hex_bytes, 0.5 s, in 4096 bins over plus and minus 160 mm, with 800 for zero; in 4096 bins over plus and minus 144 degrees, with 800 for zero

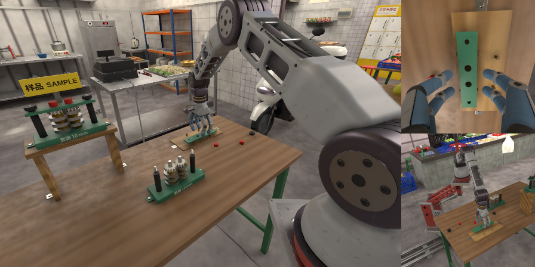R -7 460 862, 2 100 0, -63 1 77, 56, tips 19 -36 146, 18 36 147, -18 36 147, -18 -35 146. Base. Camera 516, -1 49 87, 100 2 0

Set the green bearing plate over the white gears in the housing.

80E8139088008007F98E3800800800800800800800800800800800800800800800
